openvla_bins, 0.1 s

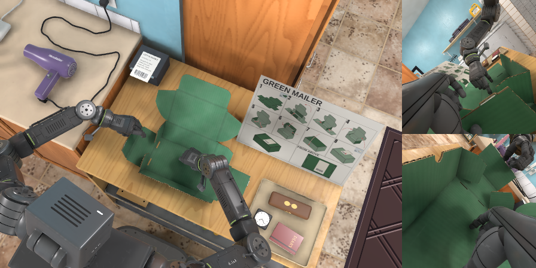R -39 111 1494, 3 25 97, -85 -50 15, 56, tips 14 -9 102, 13 82 106, 5 36 62, -8 34 55, -18 33 50. L -223 11 1438, 44 41 80, -87 -3 50, 31, tips 13 -9 91, 13 -69 91, 5 -37 62, -8 -34 55, -18 -33 50. Base. Camera 2230, 2 -35 -94

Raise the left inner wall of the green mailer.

128 128 128 128 128 128 168 128 128 128 128 128 128 128 128 128 128 128 128 128 128 128 140 130 121 128 128 128 93 128 128 128 128 128 128 128 128 128 128 128 128 128 128 128 128 128 128
